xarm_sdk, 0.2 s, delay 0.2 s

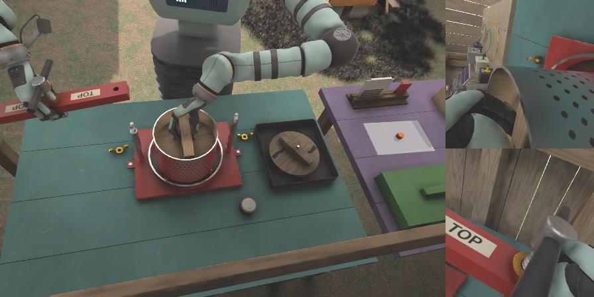R 551 -256 250, -7 41 -91, 99 17 0, 7, tips 13 28 101, 18 52 102, 3 45 103. L 498 10 114, 54 13 -84, -23 97 0, 22, tips 13 -22 105, 17 -57 105, 4 -57 105. Base. Camera 931 62 775, -52 6 -85, -5 99 10
right.set_servo_cartesian([551.5, -256.0, 250.0, 179.9, -24.4, 99.7])
right.set_gripper_position(79)
right.move_thumb(12.7, 28.2, 101.4)
right.move_index(18.1, 52.0, 102.4)
right.move_middle(3.4, 44.6, 103.0)
left.set_servo_cartesian([498.3, 10.0, 114.4, -179.8, 33.4, -166.4])
left.set_gripper_position(236)
left.move_thumb(12.8, -21.9, 104.6)
left.move_index(17.4, -56.6, 105.3)
left.move_middle(3.6, -57.1, 105.1)
base.move(0.0, 0.0, 0.0)

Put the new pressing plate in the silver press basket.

right.set_servo_cartesian([550.5, -256.3, 254.0, 179.8, -24.4, 99.8])
right.set_gripper_position(0)
right.move_thumb(12.6, 54.3, 89.4)
right.move_index(16.7, 29.6, 91.0)
right.move_middle(4.4, 41.6, 103.0)
left.set_servo_cartesian([497.4, 10.1, 105.1, -179.6, 33.5, -166.3])
left.set_gripper_position(80)
left.move_thumb(13.8, -46.1, 96.4)
left.move_index(16.9, -40.8, 100.2)
left.move_middle(3.3, -48.5, 102.1)
